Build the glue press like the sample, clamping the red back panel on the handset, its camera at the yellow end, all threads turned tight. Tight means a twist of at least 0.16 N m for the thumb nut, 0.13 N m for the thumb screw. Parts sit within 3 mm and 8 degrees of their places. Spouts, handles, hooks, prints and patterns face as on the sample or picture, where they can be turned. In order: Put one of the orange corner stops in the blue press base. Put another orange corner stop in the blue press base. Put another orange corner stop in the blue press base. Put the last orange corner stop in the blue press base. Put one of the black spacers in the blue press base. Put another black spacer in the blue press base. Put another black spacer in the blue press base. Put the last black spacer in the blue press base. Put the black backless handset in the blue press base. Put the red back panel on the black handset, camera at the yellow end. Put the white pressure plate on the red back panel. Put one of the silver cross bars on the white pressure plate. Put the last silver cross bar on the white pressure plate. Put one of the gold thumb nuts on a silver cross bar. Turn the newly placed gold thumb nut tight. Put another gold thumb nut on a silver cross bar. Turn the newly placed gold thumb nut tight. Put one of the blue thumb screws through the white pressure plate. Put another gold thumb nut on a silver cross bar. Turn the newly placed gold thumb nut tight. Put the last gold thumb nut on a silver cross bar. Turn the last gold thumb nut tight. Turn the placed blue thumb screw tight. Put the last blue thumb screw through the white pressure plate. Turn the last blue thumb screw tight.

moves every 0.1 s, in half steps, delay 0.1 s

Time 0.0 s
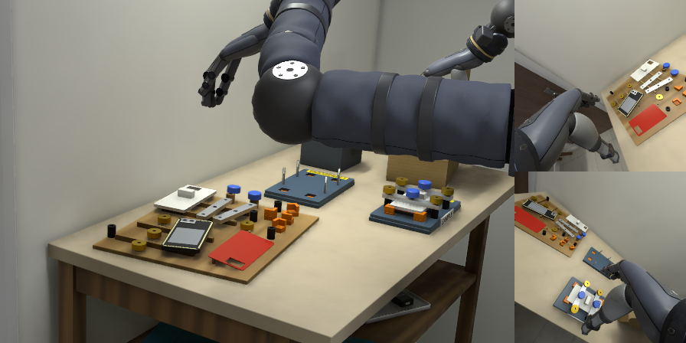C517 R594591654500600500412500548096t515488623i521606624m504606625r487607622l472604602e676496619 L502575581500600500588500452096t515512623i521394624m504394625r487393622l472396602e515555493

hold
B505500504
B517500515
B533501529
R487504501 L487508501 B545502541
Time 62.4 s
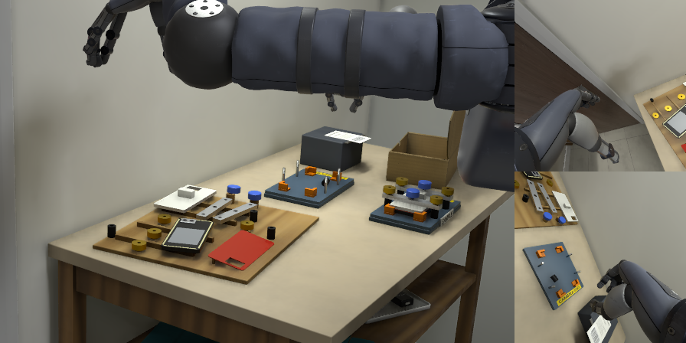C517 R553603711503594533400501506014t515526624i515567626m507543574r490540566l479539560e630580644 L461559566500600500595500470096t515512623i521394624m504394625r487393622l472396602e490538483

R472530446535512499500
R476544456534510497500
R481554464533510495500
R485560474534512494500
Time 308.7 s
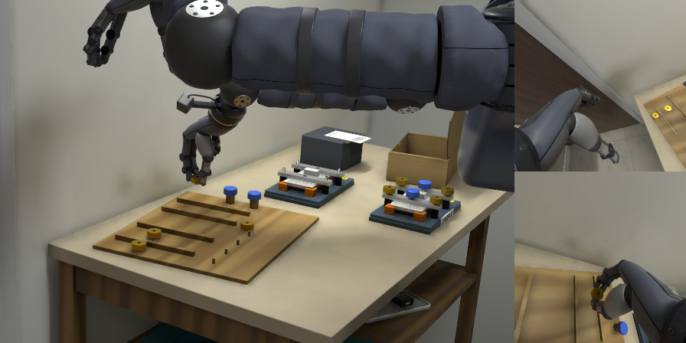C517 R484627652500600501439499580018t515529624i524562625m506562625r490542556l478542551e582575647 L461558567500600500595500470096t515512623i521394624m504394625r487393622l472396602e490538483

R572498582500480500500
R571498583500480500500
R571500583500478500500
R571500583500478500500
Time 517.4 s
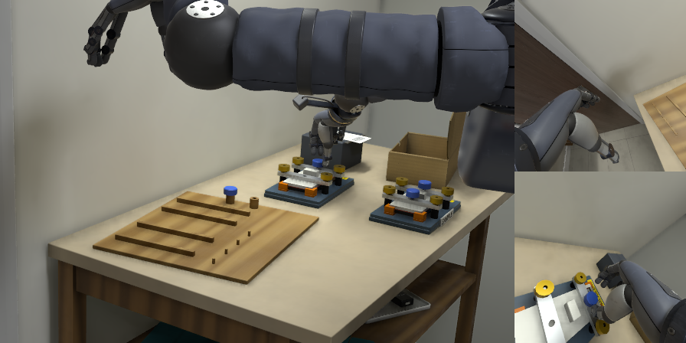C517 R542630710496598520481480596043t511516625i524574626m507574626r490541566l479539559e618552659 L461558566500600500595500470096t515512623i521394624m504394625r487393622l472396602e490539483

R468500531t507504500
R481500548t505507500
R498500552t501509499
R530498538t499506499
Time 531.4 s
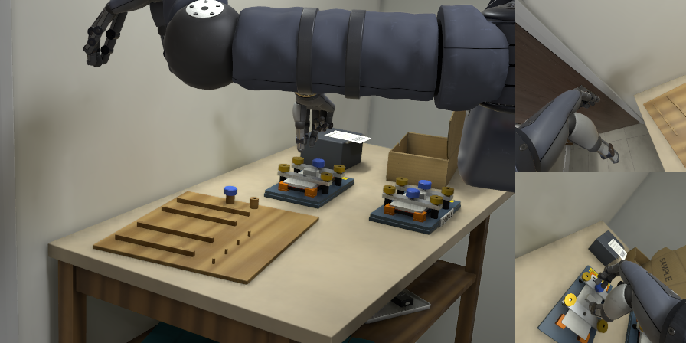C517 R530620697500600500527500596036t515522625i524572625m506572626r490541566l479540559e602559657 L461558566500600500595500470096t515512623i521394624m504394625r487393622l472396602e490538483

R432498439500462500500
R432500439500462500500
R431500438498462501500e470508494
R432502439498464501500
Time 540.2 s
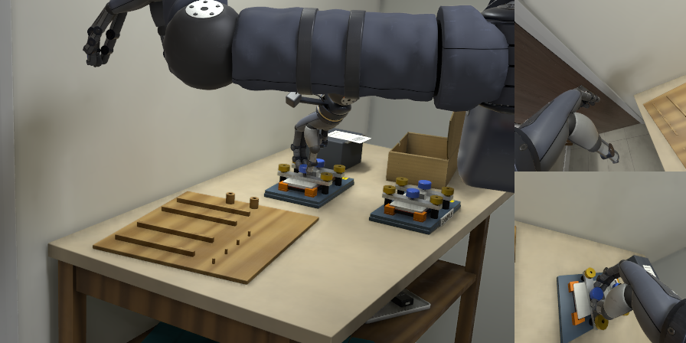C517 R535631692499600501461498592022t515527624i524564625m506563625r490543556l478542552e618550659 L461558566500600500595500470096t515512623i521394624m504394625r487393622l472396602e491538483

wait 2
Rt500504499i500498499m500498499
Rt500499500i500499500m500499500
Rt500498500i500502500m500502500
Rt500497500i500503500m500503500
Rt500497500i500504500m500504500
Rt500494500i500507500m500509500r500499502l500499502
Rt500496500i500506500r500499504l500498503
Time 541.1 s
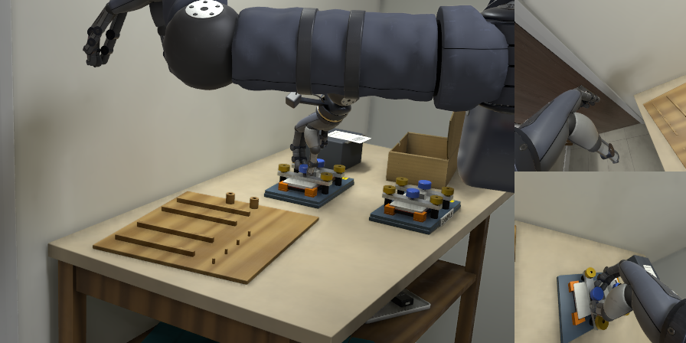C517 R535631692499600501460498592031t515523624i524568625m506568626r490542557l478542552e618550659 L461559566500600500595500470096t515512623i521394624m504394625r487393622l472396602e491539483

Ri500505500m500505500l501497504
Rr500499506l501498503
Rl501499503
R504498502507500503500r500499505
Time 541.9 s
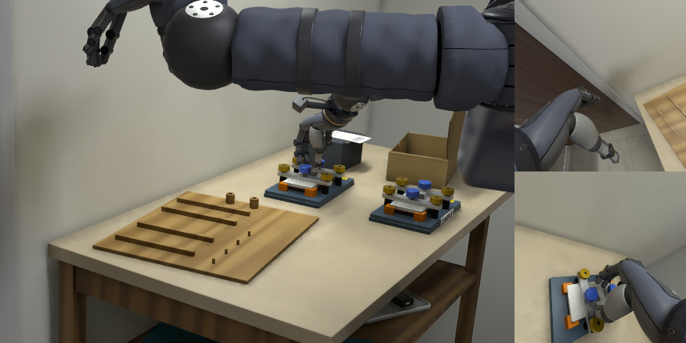C517 R537630695493599515461483591038t515520624i524573625m506573626r490540566l479539559e621548659 L461558566500600500595500470096t515512623i521394624m504394625r487393622l472396602e491538483

R493496507
R486500500503500501500
R488500493
R485500488t503502500
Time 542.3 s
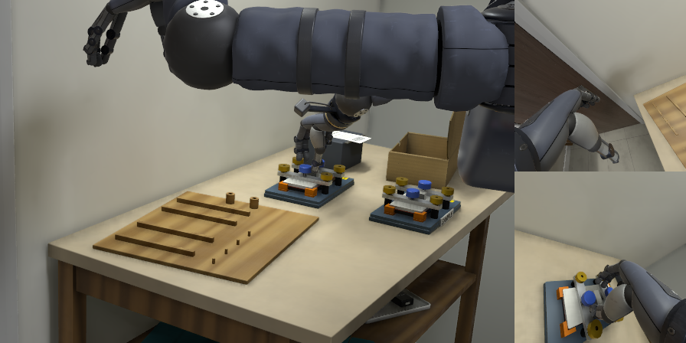C517 R536630695492598519461479590040t512519624i524573625m506573626r490540566l479538559e621549659 L461558566500600500595500470096t515512623i521394624m504394625r487393622l472396602e490539483

R471500485t504502500
R463500495
R462500515t505505500e474516500
R470500534t504507500
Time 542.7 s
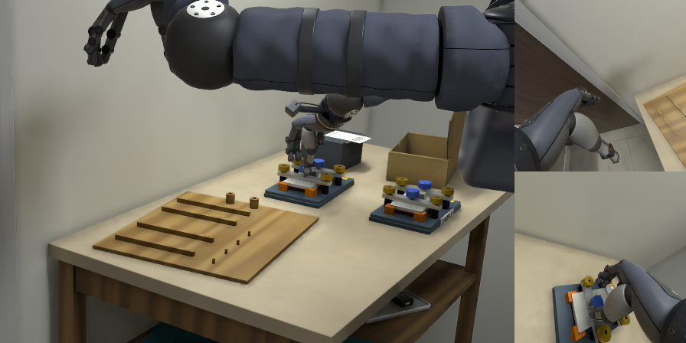C517 R529630694492598519461479590043t517515625i524573625m506573626r490540566l479538559e616553659 L461558566500600500595500470096t515512623i521394624m504394625r487393622l472396602e491539483

R478498548t501509499
R506500546t499507499
R540500536t498501500
R554498510t498498500
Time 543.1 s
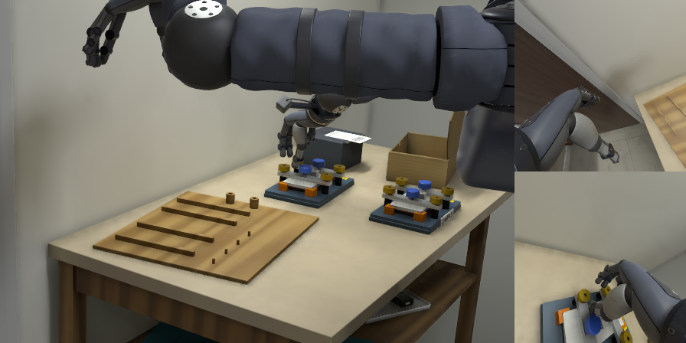C517 R530630704492598519461479590035t517524624i524573625m506573626r490540566l479538559e616552659 L460559567500600500595500470096t515512623i521394624m504394625r487393622l472396602e490539483

R541498471t498497500
R518500450
R499500455
R483502466t501497501
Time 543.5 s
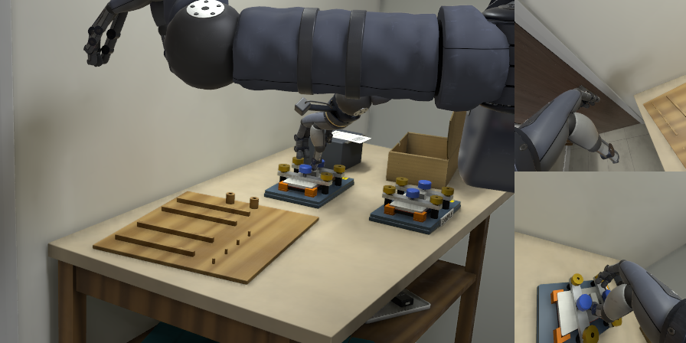C517 R536630697492598520461479590037t512522624i524573625m506573626r490540566l479538559e620548659 L461558567500600500595500470096t515512623i521394624m504394625r487393622l472396602e490539483

R469500475t504498501
R461500492
R461500514t506503500
R467500534t504506500
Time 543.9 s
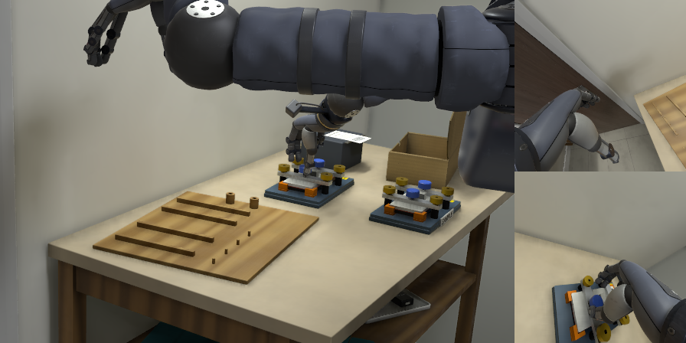C517 R530630694492598519461479590044t516514625i524573625m506573626r490540566l479538559e616553659 L461558566500600500595500470096t515512623i521394624m504394625r487393622l472396602e491539483

R477500549t501507499
R506500549t499507499
R540498536t498502499
R553498508t498500500
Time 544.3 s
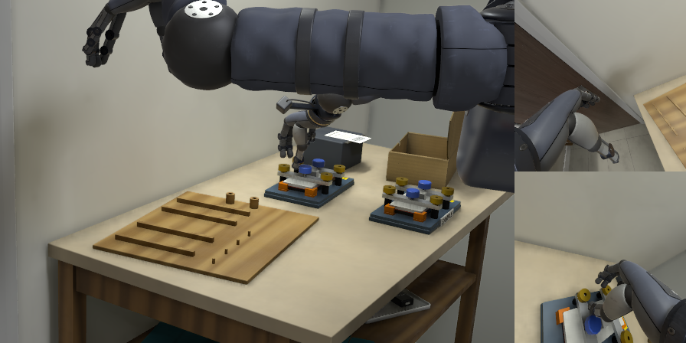C517 R531630704492598519461479590036t517522624i524573625m506573626r490540566l479538559e616552659 L460559567500600500595500470096t515512623i521394624m504394625r487393622l472396602e491539483

R541498471t498498500
R517500453
R498500456
R483502466
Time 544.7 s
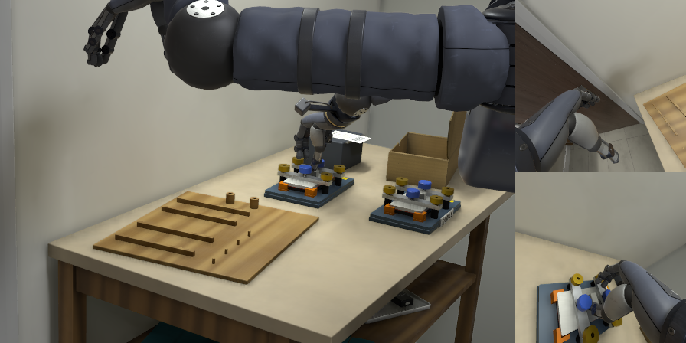C517 R536630697492598520461479590037t512521624i524573625m506573626r490540566l479538559e621549659 L461558567500600500595500470096t515512623i521394624m504394625r487393622l472396602e490539483

R469502475t504498501
R461500492
R461500514t506503500
R467500534t505506500
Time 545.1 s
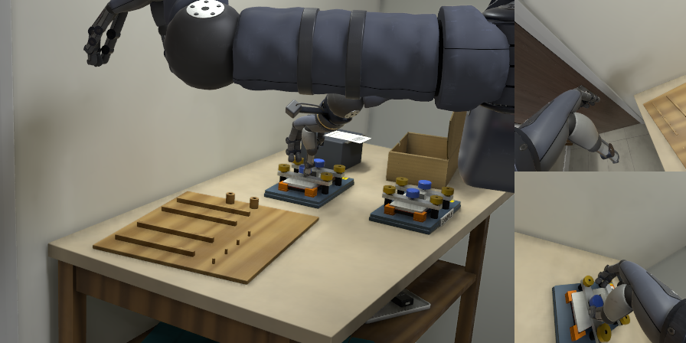C517 R530630694492598519461479590044t516514625i524573625m506573626r490540566l479538559e616553658 L461558566500600500595500470096t515512623i521394624m504394625r487393622l472396602e491539483

R477500549t502508499
R506500549t499507499
R540498536t498503500
R554498510t497499500
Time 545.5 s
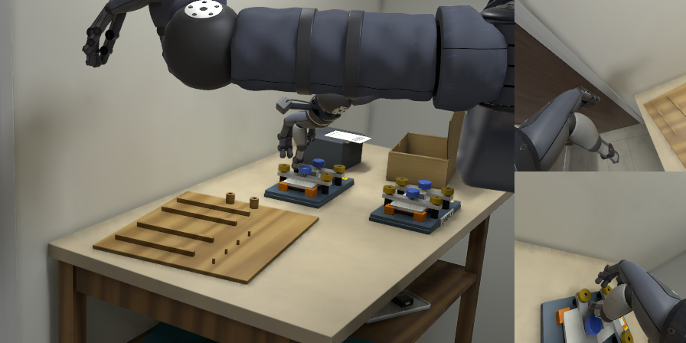C517 R531630704492598519461479590036t517522624i524573625m506573626r490540566l479538559e616553658 L460559567500600500595500470096t515512623i521394624m504394625r487393622l472396602e491539483

R541498471
R518500450
R499500455
R483502466
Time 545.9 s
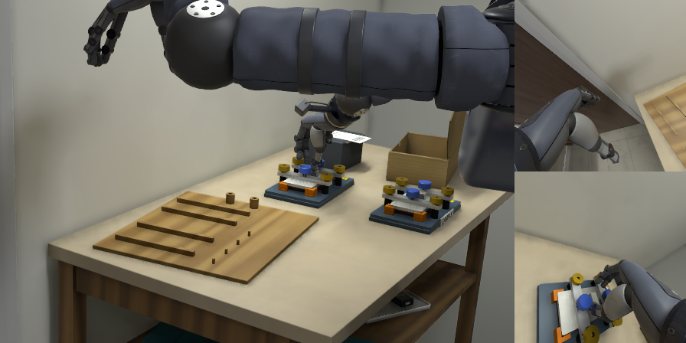C517 R536630697492598520461479590037t512521624i524573625m506573626r490540566l479538559e621549659 L461558567500600500595500470096t515512623i521394624m504394625r487393622l472396602e490539483

R469500475
R461500492t505500501e474518500
R461500514t506503500
R465500535t505506500
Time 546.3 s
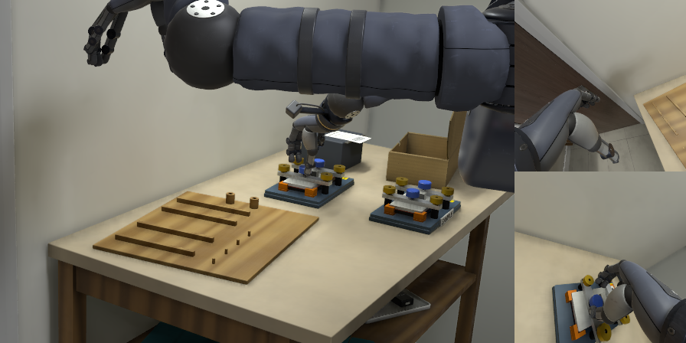C517 R530630694492598519461479590044t516514625i524573625m506573626r490540566l479538559e616552659 L461558566500600500595500470096t515512623i521394624m504394625r487393622l472396602e491538483

R477500549t502508499
R504498550t499507499
R540498536t498502500
R553498508t497499500
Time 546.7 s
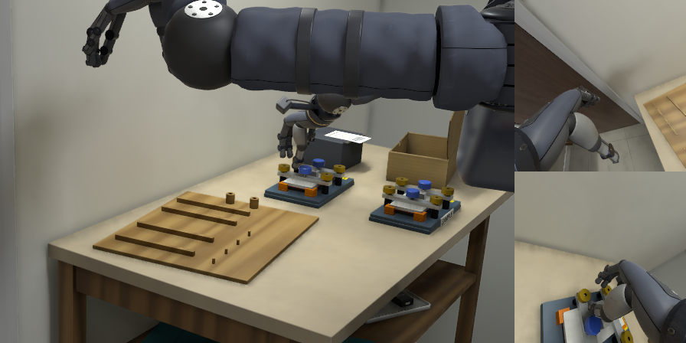C517 R531630704492598519461479590036t517522624i524573625m506573626r490540566l479538559e616552659 L460559567500600500595500470096t515512623i521394624m504394625r487393622l472396602e490538483

R541498471
R517500453
R499502455
R483502466
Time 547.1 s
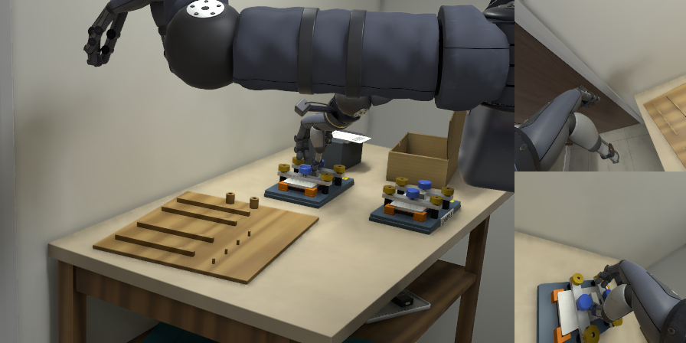C517 R536630697492598520461479590037t512521624i524573625m506573626r490540566l479538559e620549659 L461558566500600500595500470096t515512623i521394624m504394625r487393622l472396602e490538483

R469500475t504498501
R466498489
R473500503t506503500
R480502506494502499500t504505500
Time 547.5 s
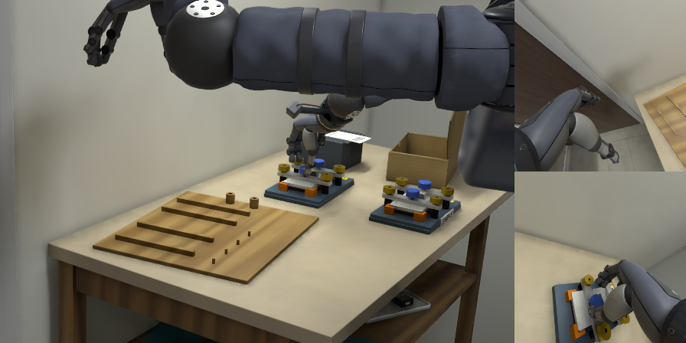C517 R531630693492598519461479590043t515515625i524573625m506573626r490540566l479538559e617552659 L461558566500600500595500470096t515512623i521394624m504394625r487393622l472396602e491538483

R484504501487502494500t503507499
R496504493481500493500
R518504491480498491500t499503500
R531504492483500492500t498499500
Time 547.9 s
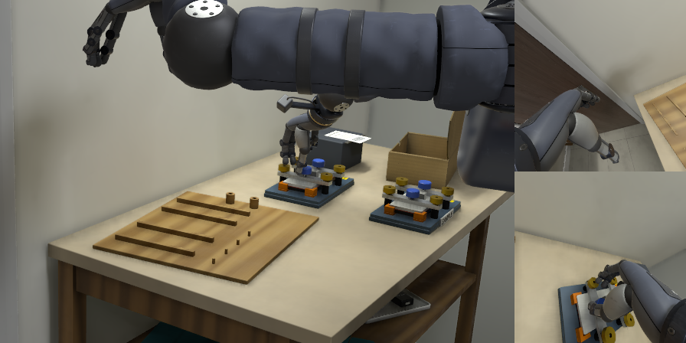C517 R530631692496600507461492592038t518522624i524576625m506573626r490540566l479538559e616552659 L460559566500600500595500470096t515512623i521394624m504394625r487393622l472396602e490538483

R527508494486500493500t497499500i499497500
R519510497490500495500i499496500
Rt499499500i499494500
Ri500498500
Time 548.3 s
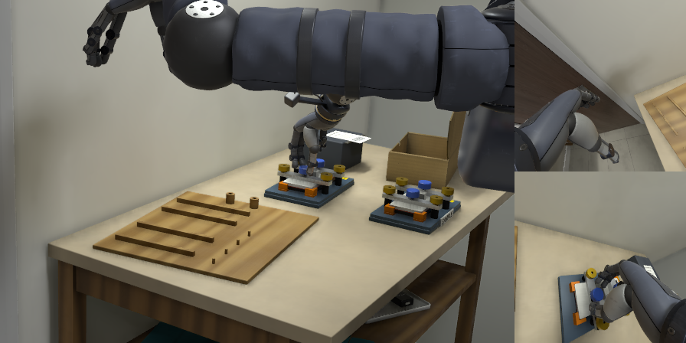C517 R534632691499600500461500592037t515521624i524573625m506573626r490540566l479538559e618550659 L461559566500600500595500470096t515512623i521394624m504394625r487393622l472396602e490539483

hold
Ri500501500
hold
hold
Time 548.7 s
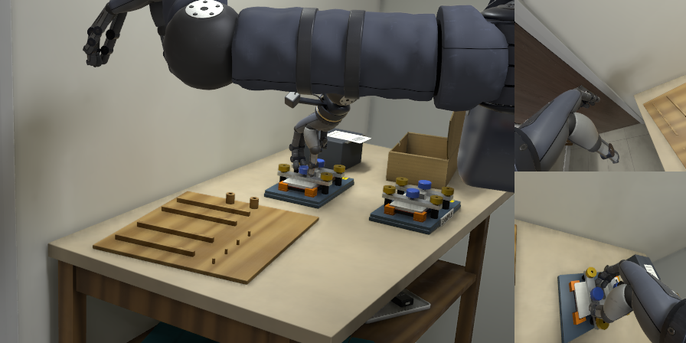C517 R534632691500600500461500592038t515520624i524573625m506573626r490540566l479538559e618550659 L461558566500600500595500470096t515512623i521394624m504394625r487393622l472396602e490538483

hold
R507498503509500503500
R513494506522500507500
R517494508527500511500
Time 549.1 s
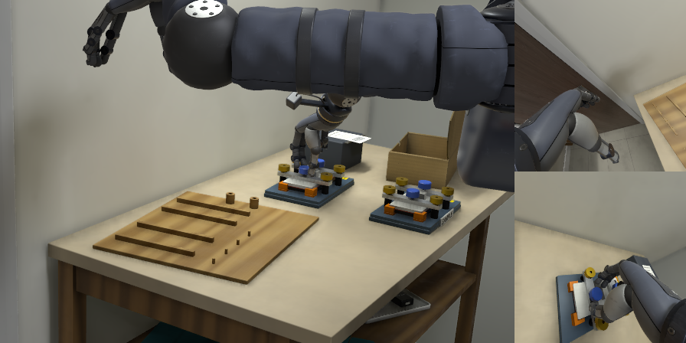C517 R536631692497600508461492592038t515520624i524573625m506573626r490540566l479538559e619549659 L460559567500600500595500470096t515512623i521394624m504394625r487393622l472396602e491538483

R513494508524500511500
R501496509514500507500
R487498509
R473500499
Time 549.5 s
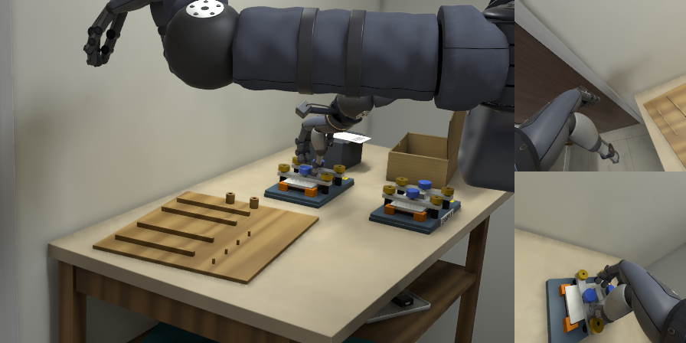C517 R536630695491598519462479590039t514519624i524573625m506573626r490540566l479538559e620549659 L461558566500600500595500470096t515512623i521394624m504394625r487393622l472396602e491538483

R465500490
R462500501t504504500
R465500523t505507500
R472500542t503508500
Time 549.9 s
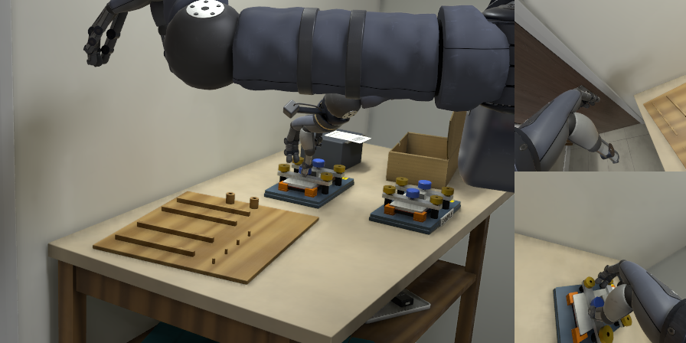C517 R529630695491598519462479590043t517515625i524573625m506573626r490540566l479538559e616554658 L461558566500600500595500470096t515512623i521394624m504394625r487393622l472396602e491538483

R490500550t500509499
R523500542
R552498525t498500500
R551498491t498497500
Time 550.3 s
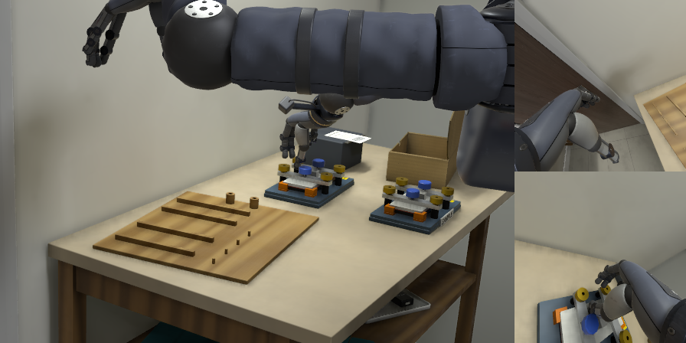C517 R532630704492598519462479590035t516523624i524573625m506573626r490540566l479538559e617552659 L460559567500600500595500470096t515512623i521394624m504394625r487393622l472396602e490538483

R529500457
R507500452
R491500461
R476500470t503498501
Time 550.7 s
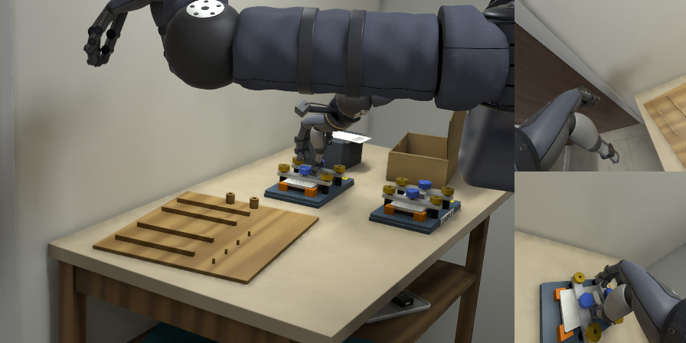C517 R536630696492598519462479590038t511520624i524573625m506573626r490540566l479538559e620549659 L461558567500600500595500470096t515512623i521394624m504394625r487393622l472396602e490538483

R464500481t505499501
R462500504
R463500524t505505500e471518500
R472500542
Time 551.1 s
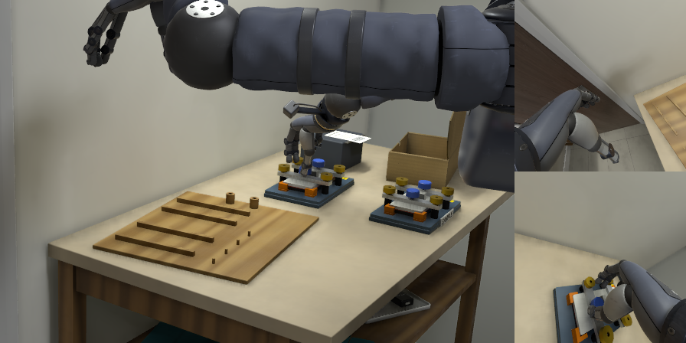C517 R529630695492598519462479590043t517515625i524573625m506573626r490540566l479538559e616554658 L461558566500600500595500470096t515512623i521394624m504394625r487393622l472396602e491538483

R488500551t500507499
R523502542t499504499
R552498525t498501500
R550498489t498499500
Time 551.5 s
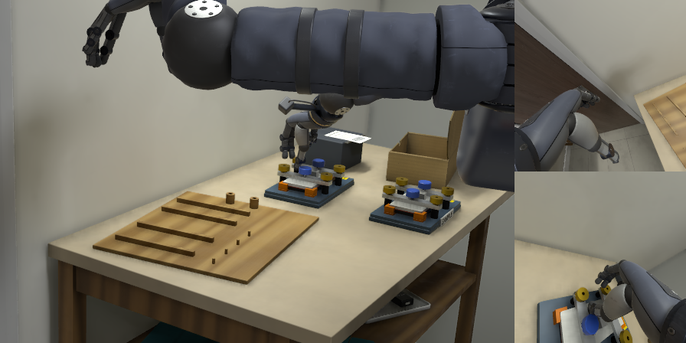C517 R532631704492598519462479590036t517522624i524573625m506573626r490540566l479538559e617552659 L460559567500600500595500470096t515512623i521394624m504394625r487393622l472396602e490538483

R529498457t498498500
R507500452
R491502461
R473502473
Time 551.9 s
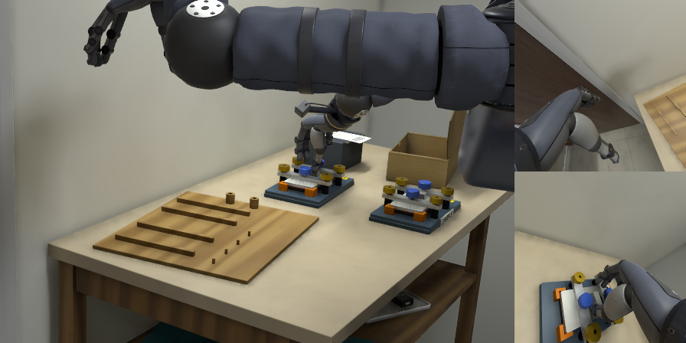C517 R536630696492598519462479590038t511521624i524573625m506573626r490540566l479538559e620549659 L461558567500600500595500470096t515512623i521394624m504394625r487393622l472396602e490538483

R461500480497500499500t504499501
R467500486491500497500t506502501
R482504490483500492500t506505500
R508506495476500489500t502503500
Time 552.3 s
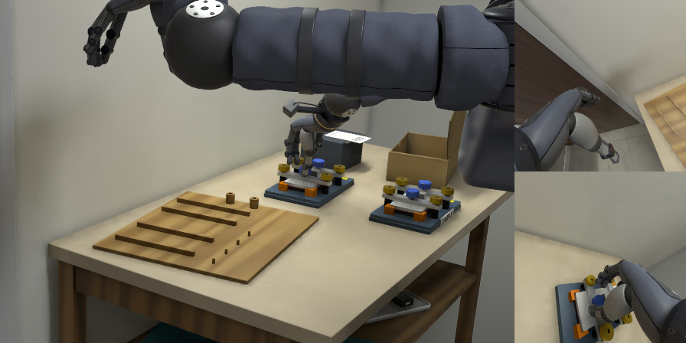C517 R530631692495599513461486591039t516519625i523573625m506573626r490540566l479538559e616552659 L460559566500600500595500470096t515512623i521394624m504394625r487393622l472396602e490538483

R528508496473500489500t499501500
R525512498482500490500
R514514500
Ri498494500
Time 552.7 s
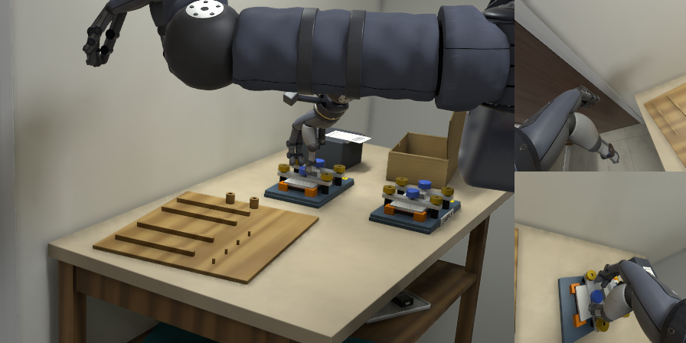C517 R533630691499600501460498592041t515520625i525578626m506573626r490540566l479538559e618550659 L461558566500600500595500470096t515512623i521394624m504394625r487393622l472396602e491538483

Ri498493500
R509516499i498492500
Ri497492499
Ri497491499
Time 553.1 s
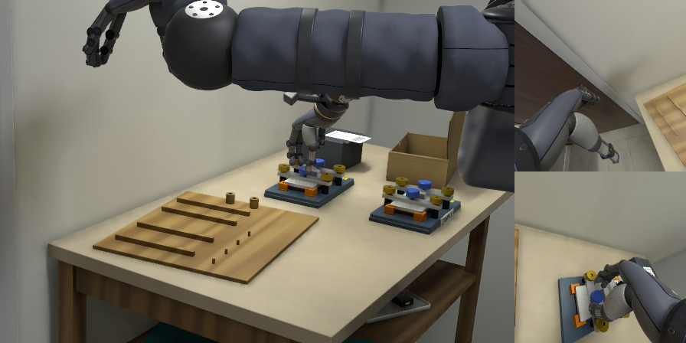C517 R534631691500600501460499592038t515520625i524573626m506573626r490540566l479538559e618550659 L460559566500600500595500470096t515512623i521394624m504394625r487393622l472396602e491538483

Ri499498499
Ri501503500
hold
hold
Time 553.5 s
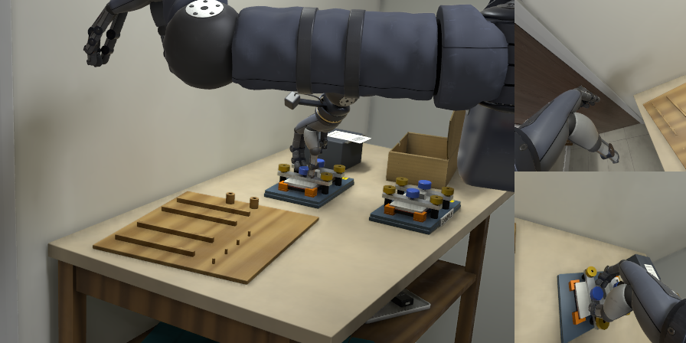C517 R535632691500600500461500592038t515520625i523572625m506573625r490540566l479538559e618550659 L461558567500600500595500470096t515512623i521394624m504394625r487393622l472396602e490538483

hold
Rt500507499i500496500m500495499
Rm500495499
Ri500496500m500495500
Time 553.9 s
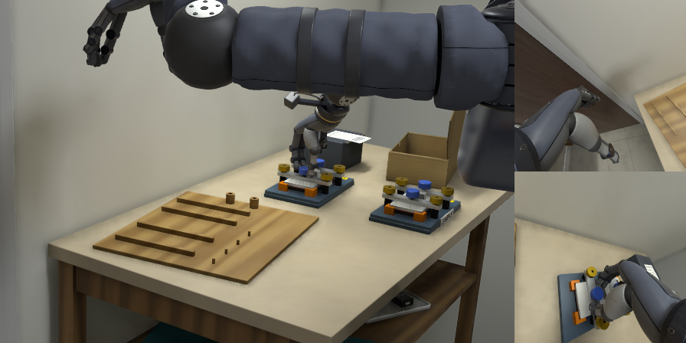C517 R534632691500600500461500592030t515525624i523570625m506570625r490540566l479538559e618550659 L461558567500600500595500470096t515512623i521394624m504394625r487393622l472396602e490538483

Rt500504500i500496500m500496500
Ri500496500m500496500
Rt500500501i500496500m500495500
Rt500498500i500496500m500496500
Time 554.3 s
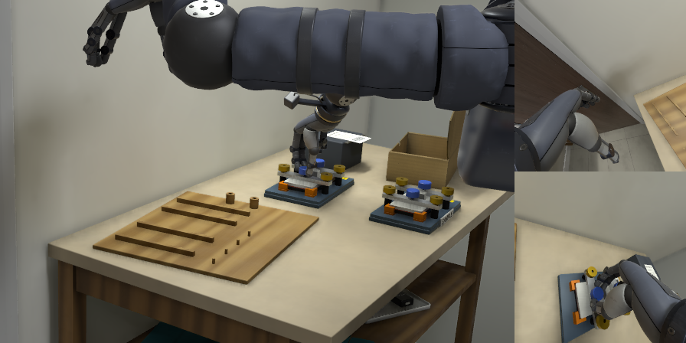C517 R534632691500600500461500592024t515526625i524565625m506564625r490540566l479538559e618550659 L461558566500600500595500470096t515512623i521394624m504394625r487393622l472396602e490538483

Rt500505499i500499500m500499500
Rt501516496i499494498m500495498r500500498l500501499
Rt502525492i499490496m500491495r500500497l501500497
Rt503526491i498488496m499488495l501501497
Rt503526491i498487496m499487495r500500497
Rr500500497l501501498
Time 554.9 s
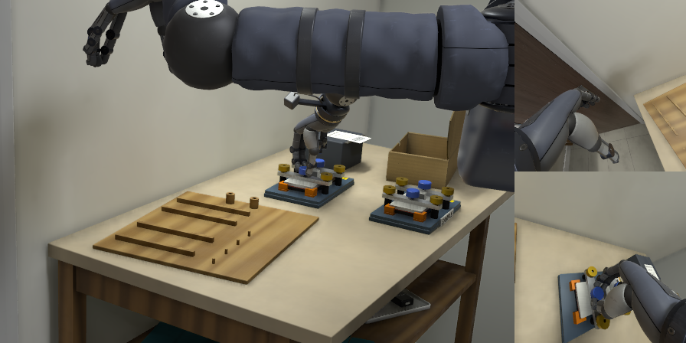C517 R534632691500600500460500592019t515529624i524564625m506564625r490540563l479539556e618550659 L461558566500600500595500470096t515512623i521394624m504394625r487393622l472396602e490538483

Rl500500498
Rr500500497l500500498
R500498500500510500500
R500500500500524500500r500501497l500501498
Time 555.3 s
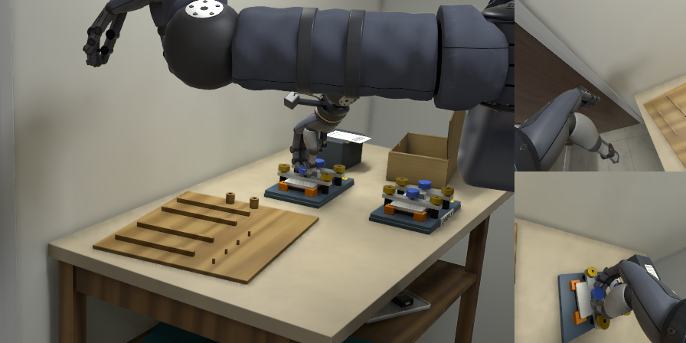C517 R534632691500600500461500592019t515529624i524563625m506563625r490540560l479540554e617551659 L461558566500600500595500470096t515512623i521394624m504394625r487393622l472396602e491538483

R500500500500536500500
R500498500500540500500
R500500500500538500500r500501498l500501498
R500500500500538500500
